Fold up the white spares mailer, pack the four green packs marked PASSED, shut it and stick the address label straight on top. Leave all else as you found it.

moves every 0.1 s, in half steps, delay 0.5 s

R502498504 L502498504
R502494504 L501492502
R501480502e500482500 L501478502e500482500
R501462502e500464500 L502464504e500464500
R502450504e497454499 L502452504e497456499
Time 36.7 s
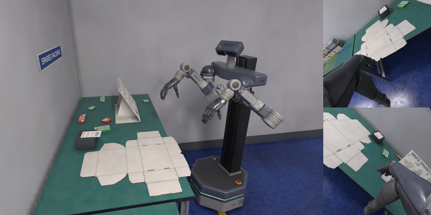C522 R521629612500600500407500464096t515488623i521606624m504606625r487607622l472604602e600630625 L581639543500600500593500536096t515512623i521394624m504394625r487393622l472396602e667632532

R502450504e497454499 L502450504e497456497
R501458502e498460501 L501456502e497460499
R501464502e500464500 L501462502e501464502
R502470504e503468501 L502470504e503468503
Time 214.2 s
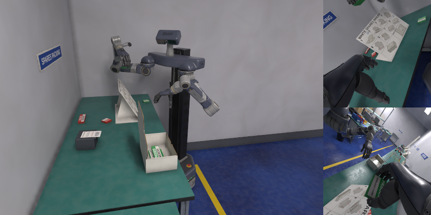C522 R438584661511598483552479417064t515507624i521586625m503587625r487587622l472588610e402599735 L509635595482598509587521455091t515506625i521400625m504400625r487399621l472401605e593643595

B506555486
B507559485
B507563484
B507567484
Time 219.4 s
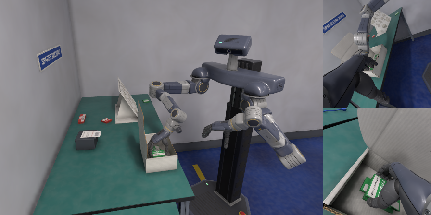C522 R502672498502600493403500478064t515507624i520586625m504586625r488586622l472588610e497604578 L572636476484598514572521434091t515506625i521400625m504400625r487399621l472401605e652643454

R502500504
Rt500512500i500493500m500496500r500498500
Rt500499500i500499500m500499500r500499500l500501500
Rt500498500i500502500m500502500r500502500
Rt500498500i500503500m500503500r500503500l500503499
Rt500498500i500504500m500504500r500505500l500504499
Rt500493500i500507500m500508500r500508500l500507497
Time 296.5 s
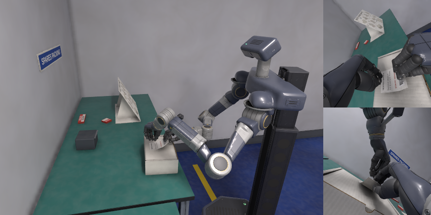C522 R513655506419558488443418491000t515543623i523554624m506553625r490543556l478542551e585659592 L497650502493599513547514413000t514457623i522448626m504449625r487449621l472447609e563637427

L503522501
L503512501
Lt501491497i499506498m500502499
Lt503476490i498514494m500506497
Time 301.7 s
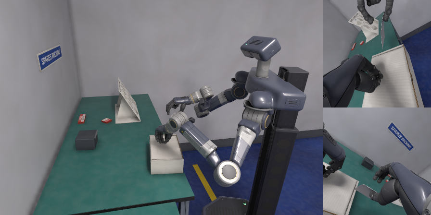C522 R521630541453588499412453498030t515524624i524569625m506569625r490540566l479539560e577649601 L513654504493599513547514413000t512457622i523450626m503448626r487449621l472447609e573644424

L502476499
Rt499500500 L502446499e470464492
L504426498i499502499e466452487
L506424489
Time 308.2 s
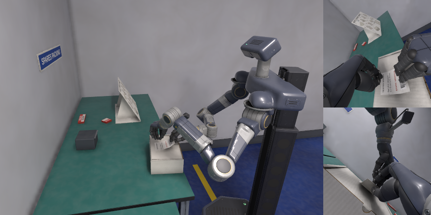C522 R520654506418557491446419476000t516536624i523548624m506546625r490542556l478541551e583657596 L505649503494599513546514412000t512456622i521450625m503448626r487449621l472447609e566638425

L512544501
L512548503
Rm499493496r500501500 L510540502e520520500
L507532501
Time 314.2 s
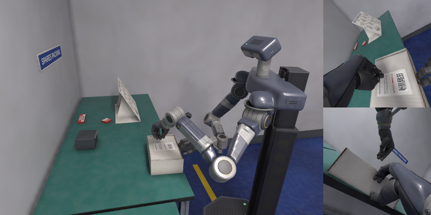C522 R535674509422561491439421493030t515524624i524570625m506569625r490540566l479539560e595665595 L507649504494599513548514413000t514449620i526450626m503454624r487449621l472447609e567639425

R503498501
Rm500501500
hold
hold
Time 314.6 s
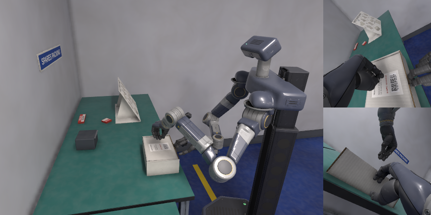C522 R530674508422562491439421493029t515524624i524570625m506569625r490540566l479539560e593664594 L507649504494599513548514413000t514449620i526450626m502453625r487449621l472447609e567639425

R505498502 L501500502
hold
hold
hold
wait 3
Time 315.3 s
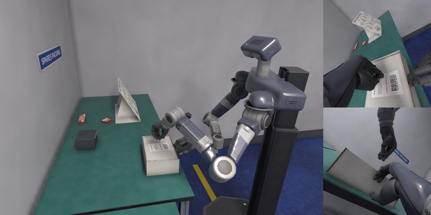C522 R530673508422562491439421493030t515525624i524570625m507570625r490540566l479539560e593664594 L507649504494599513548514413000t514449620i526450626m502453625r487449621l472447609e567639425

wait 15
Lt494506501
hold
Lm499496502
R510496502 L501504502
R540488502 L497520499498496501500e507506497
R561476510 L496536495498492501500e516516497
R540458541500502496500 L496542495500492500500e520522500
R507446574500504491500 L497538497
R483442593501504488500 L497530499500498500500
R475440599502502490500e497452585 L501522502
R472440598502502490500e504446586 L503518501
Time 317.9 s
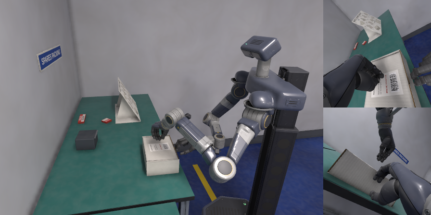C522 R534672508422562490439421493030t515525624i524570625m507570625r490540566l479539560e594665594 L506651504493599512549514414000t514450619i526450626m502453625r487449621l472447609e568640425

R476446588502504490500m500499500e513452573 L502514499
R486468552e510472542
R496490515 L502508499
L502490499499500498500
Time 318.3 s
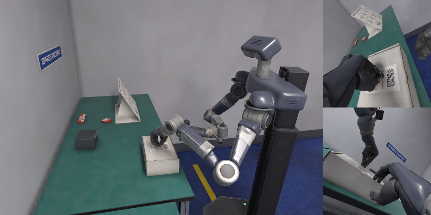C522 R537662522425566492434425494030t515525624i524570625m507570625r490540566l479539560e596661606 L505659502493599512552514416000t514450619i526450626m502453625r487449621l472447609e572644425

L506470499
L519460503
L533468505
L541488508
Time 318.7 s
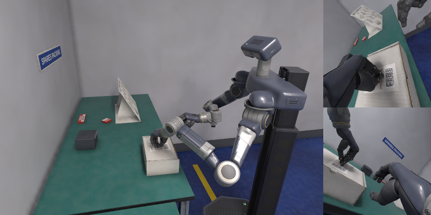C522 R532652539429570494430429494029t515525624i524570625m507569625r490540566l479539560e597651621 L505661503492599512552515416000t514450619i526450626m503453624r487449621l472447609e573646426

R503498501 L539508509
L525526506
L509534500e520516500
L503530501e515512500
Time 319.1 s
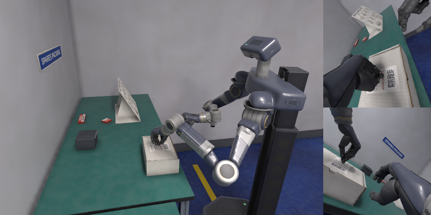C522 R532652539429570494430429494029t515525624i524570625m507569625r490540566l479539560e597651621 L506656503493599512552514416000t514450619i526450626m502452625r487449621l472447609e571644425

L503524501e512510501
hold
R501496502499500498500 L504504498
R496486511499500494500 L502476499
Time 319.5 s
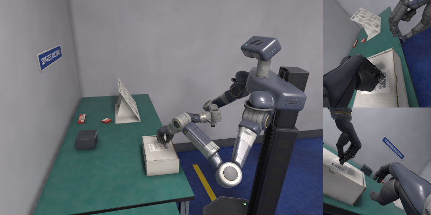C522 R532652539429570494430429494029t515525624i524570625m507569625r490540566l479539560e597651621 L514657504492599512552514416000t514450619i526450626m502452625r487449621l472447609e575647425

R493472519500500491500 L504444498
R495466522501500493500 L505422496
R497466523501500493500 L513420485
R497466523500500491500 L527428453e504466470
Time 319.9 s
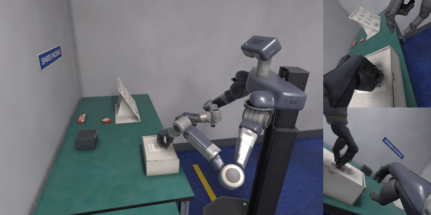C522 R532652539429570494430429494029t515525624i524570625m507569625r490540566l479539560e597651621 L514661504492599512552515416000t514450619i526450626m502452624r487449621l472447609e577648425

R496466521500500491500 L539438421e532476455
R496466520500500491500 L548442406e547486454
R496466521500500491500 L550446401t495505502e554488458
R495466522500500491500 L550448401m500498501e554484460
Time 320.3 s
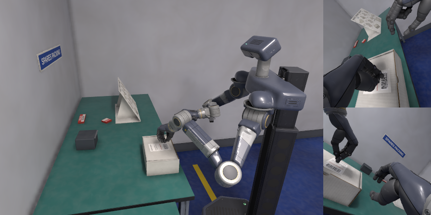C522 R531647543433574494426433494029t515525624i524570625m507569625r490540566l479539560e596649623 L514651503493599512552514416000t513450619i526450626m502452625r487449621l472447609e572643423

R495470522501500493500 L546452413
R499482512 L530472449
L510490482
R501498502
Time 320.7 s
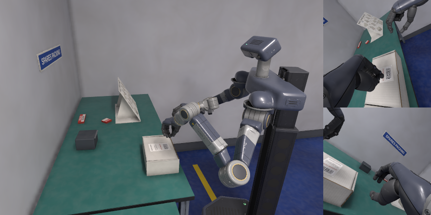C522 R529640548438579495422438493029t515525624i524570625m507569625r490540566l479539560e594645625 L521637489492599512552514416000t513450619i525450626m502451625r487449621l472447609e578638415

hold
hold
R514492507t500494500i500505500m500506500 L517492499t495506502i500499500m499497501r500499501l500499500
R526486514t500486500i500514500m500514500 L529486496t494521505i501488503m499484504r499485504l497488502
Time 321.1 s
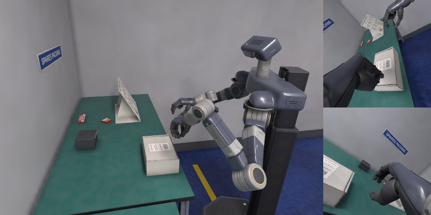C522 R529634551442582495419442493029t515525624i524570625m507569625r490540566l479539560e592640627 L530628472492599512552515416000t513450620i525450626m502451625r487449621l472447609e588635409

R530482517t500478500i500521500m500522500 L532482494t493544505i502463503m497461505r499465505l496466501
R527482516t500474500i500525500m500525500 L531482495t493556501i503449500m497449501r500452500l499455495
R518490510t500475499i499521500m500524500e504490509 L519490498t501543497i499457496m501459497r501463497
Lt504526496i497474495m502481497r500480496
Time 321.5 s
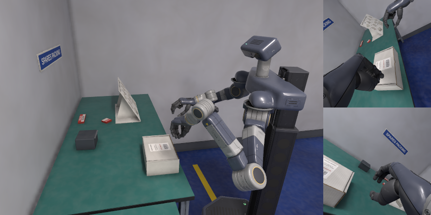C522 R528634551442582495419442493029t515525624i524570625m507569625r490540566l479539560e592640627 L530628471493599512552514416000t513450620i525450626m502451625r487449621l472447609e587635409

Ri500507499 Lt504510498i496489496m503491497r501491498l502492496
Lt503504500i497494498r501495499l501494497
Lt503501500m502497498
L504498500i499496499
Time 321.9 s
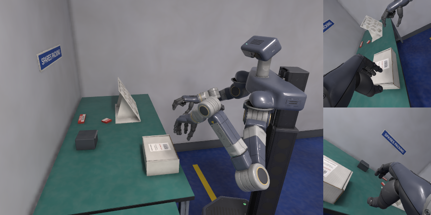C522 R534631555442581495419442493071t515504625i524591626m507590626r490540566l479539560e595640629 L536624470492599512552514416054t507488626i527421629m499417631r486417627l468416611e590634407

Li499497499
Lt501500500
hold
Lt501500501
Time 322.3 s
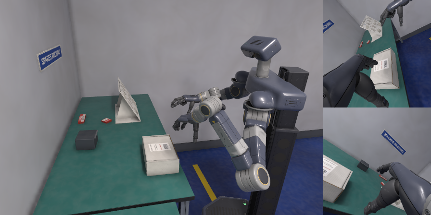C522 R534631555442582495419442493096t515488623i524605625m507606625r490540566l479539560e595639630 L536624470493599512552514416096t511513622i523398625m502395626r487395622l471397603e590634407

hold
Lt502499501i499500500
hold
Lt501499500
hold
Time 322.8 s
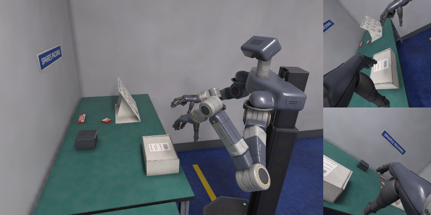C522 R534630555442582495419442493096t515488623i524604625m507606625r490540566l479539560e595639630 L537624470493599512552514416096t513513622i522394624m503394625r487394622l471395602e590634407

hold
hold
hold
hold
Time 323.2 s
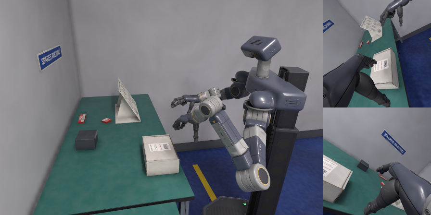C522 R534631555442582495419442493096t515488623i524604625m507606625r490540566l479539560e595639630 L537624470493599512552514416096t515512623i521394624m503394625r487394622l471395602e590634407

hold
hold
hold
hold
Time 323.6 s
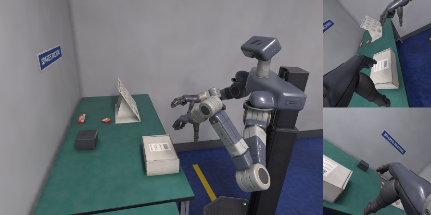C522 R534631555442582495419442493096t515488623i524604625m507606625r490540566l479539560e595639630 L537624470493599512552514416096t515512623i521394624m503394625r487394622l471395602e590634407

hold
hold
hold
hold
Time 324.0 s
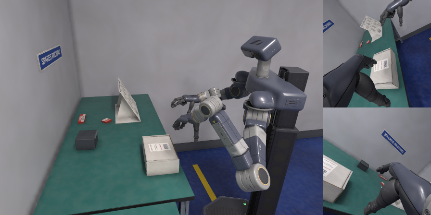C522 R534631555442582495419442493096t515488623i524604625m507606625r490540566l479539560e595639630 L537624470493599512552514416096t515512623i521394624m503394625r487394622l471395602e590634407

done
